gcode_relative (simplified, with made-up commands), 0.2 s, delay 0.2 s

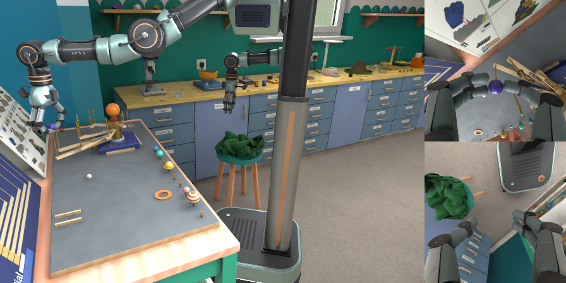R 174 -254 47, 0 -3 -100, 13 99 -3, 60, tips 0 -39 146, 12 38 146, -12 38 146. L 615 456 142, 0 0 -100, -1 -100 0, 22, tips 0 21 129, 12 -18 130, -12 -18 130. Base. Camera -64 1181 477, 21 -90 -39, -97 -23 1

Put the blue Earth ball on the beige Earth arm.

T1 G91 G1 X0.0 Y0.0 Z0.0 A0.0 B0.0 C0.0 S59.8
T2 G91 G1 X0.1 Y0.5 Z7.0 A0.0 B0.0 C0.0 S23.4
T2 M100 (thumb) 0.0 1.0 1.0
